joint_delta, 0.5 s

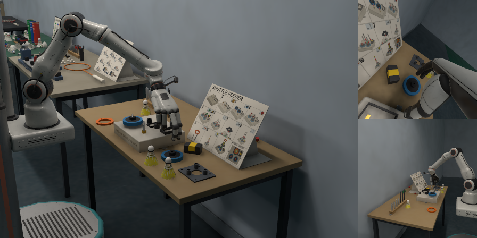R joints 33 26 100 -61 54 79, 525 -430 110, -1 1 -100, -9 -100 -1, 115, tips 21 -2 176, 34 134 178, 9 134 178, -14 57 94, -31 56 84. Torso joints 444. Base. Camera -449 -2086 875, 49 80 -35, 85 -53 0

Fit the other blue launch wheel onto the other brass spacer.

R553572465477453539500i500500500m500500500r500500499l500500499 B500500500
